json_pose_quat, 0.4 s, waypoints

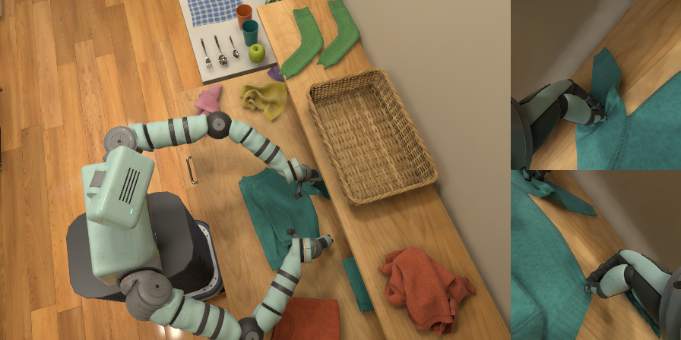R 632 -200 813, 0 0 -100, 99 11 0, 0, tips 13 30 105, 18 40 105, 4 40 105. L 690 27 814, 0 0 -100, -100 0 0, 0, tips 12 -31 105, 18 -42 106, 3 -41 105. Base. Camera 384 -383 2130, 7 37 -93, 96 -28 -4
{"right": {"position": [0.632, -0.200, 0.813], "rotation": [0.001, -0.665, -0.747, 0.000], "gripper": 0.000, "thumb": [0.013, 0.030, 0.105], "index": [0.018, 0.040, 0.105], "middle": [0.004, 0.040, 0.105]}, "left": {"position": [0.690, 0.027, 0.814], "rotation": [0.001, -0.709, 0.706, 0.000], "gripper": 0.000, "thumb": [0.012, -0.031, 0.105], "index": [0.018, -0.042, 0.106], "middle": [0.003, -0.041, 0.105]}, "base": [0.000, 0.000, 0.000]}

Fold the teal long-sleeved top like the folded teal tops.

{"right": {"rotation": [-0.001, -0.669, -0.744, -0.003], "thumb": [0.019, 0.070, 0.079], "index": [0.015, 0.014, 0.088], "middle": [0.004, 0.027, 0.096]}, "left": {"position": [0.688, 0.026, 0.820], "rotation": [0.001, -0.709, 0.706, 0.001], "thumb": [0.020, -0.075, 0.077], "index": [0.014, -0.013, 0.088], "middle": [0.005, -0.028, 0.096]}}
